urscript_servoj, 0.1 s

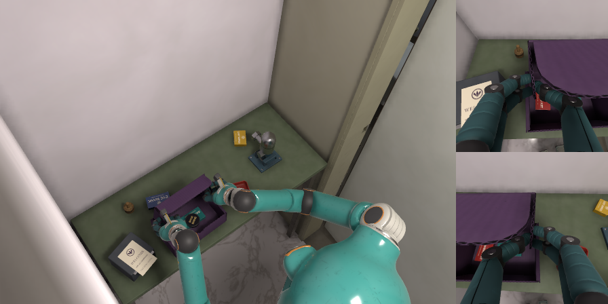R joints 57 14 -33 107 2 -106 141, 561 -54 164, 71 -8 -70, -10 -99 1, 0, tips 0 -8 144, 12 8 146, -12 5 144. L joints 46 17 -9 109 16 -93 105, 593 146 160, 69 -15 -71, -23 -97 -2, 0, tips 0 9 144, 12 -7 146, -12 -4 145. Torso joints 472. Base. Camera 13 509 1660, 34 -41 -85, -73 -68 3
servoj([0.9867, 0.2475, -0.5706, 1.8607, 0.0326, -1.8449, 2.4601]) # right
rq_move(255) # right
set_thumb([0.000, -0.008, 0.144]) # right
set_index([0.012, 0.008, 0.146]) # right
set_middle([-0.012, 0.005, 0.144]) # right
servoj([0.7997, 0.3039, -0.1520, 1.9044, 0.2818, -1.6317, 1.8242]) # left
rq_move(255) # left
set_thumb([0.000, 0.009, 0.144]) # left
set_index([0.012, -0.007, 0.146]) # left
set_middle([-0.012, -0.004, 0.145]) # left
set_torso([0.472])
set_base([0.000, 0.000, 0.0000])

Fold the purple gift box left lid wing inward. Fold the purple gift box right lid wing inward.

servoj([0.9418, 0.2526, -0.6424, 1.8995, -0.0691, -1.7974, 2.5067]) # right
set_thumb([0.000, 0.012, 0.132]) # right
set_index([0.012, -0.014, 0.135]) # right
set_middle([-0.012, -0.008, 0.138]) # right
servoj([0.7113, 0.2919, -0.1796, 1.9678, 0.2231, -1.5245, 1.8357]) # left
set_thumb([0.000, -0.014, 0.130]) # left
set_index([0.012, 0.016, 0.134]) # left
set_middle([-0.012, 0.011, 0.138]) # left
